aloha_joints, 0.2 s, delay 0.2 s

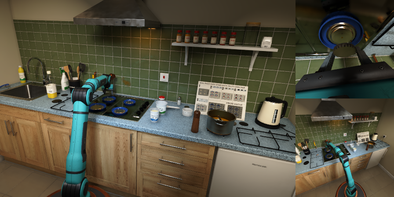R joints -31 19 78 6 50 -11, 830 487 65, 42 35 -84, -64 77 0, 66. Base. Camera -440 -897 720, 77 53 -36, 58 -81 3
[-0.545, 0.329, 1.363, 0.104, 0.870, -0.189, 0.60, 0.000, 0.000, 0.000]

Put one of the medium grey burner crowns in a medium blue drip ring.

[-0.541, 0.330, 1.368, 0.114, 0.869, -0.207, 0.52, 0.000, 0.000, 0.000]
